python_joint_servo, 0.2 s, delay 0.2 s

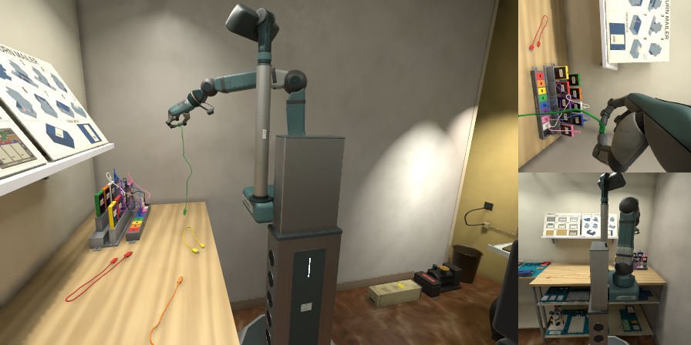R joints -67 -6 105 28 -54, 278 477 462, 61 20 -77, -31 95 0, 3, tips 17 33 107, 25 58 108, 7 45 64. Torso joints 650. Base. Camera -939 441 501, 94 -28 -20, -28 -96 3
arm.servo_j([-1.178, -0.099, 1.838, 0.490, -0.944])
arm.gripper.move(0.003)
arm.move_thumb(0.017, 0.033, 0.107)
arm.move_index(0.025, 0.058, 0.108)
arm.move_middle(0.007, 0.045, 0.064)
torso.move(0.650)
base.move(0.000, 0.000, 0.000)

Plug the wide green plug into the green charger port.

arm.servo_j([-1.024, -0.059, 1.749, 0.539, -0.955])
arm.gripper.move(0.000)
arm.move_thumb(0.021, 0.045, 0.101)
arm.move_index(0.021, 0.046, 0.100)
arm.move_middle(0.007, 0.045, 0.063)
